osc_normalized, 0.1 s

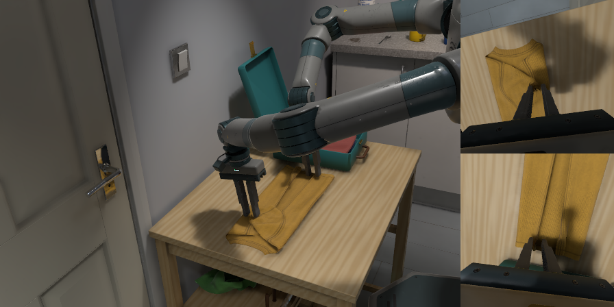R 487 -90 26, -16 4 -99, 95 -26 -16, 22. L 640 171 30, -16 5 -99, 95 -25 -17, 22. Base. Camera 343 1317 858, 26 -85 -47, -96 -25 -7

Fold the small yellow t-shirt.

[0.026, -0.007, 0.002, -0.010, -0.040, 0.000, 0.65, 0.028, -0.006, 0.000, -0.016, -0.041, 0.000, 0.66, 0.000, 0.000, 0.000]
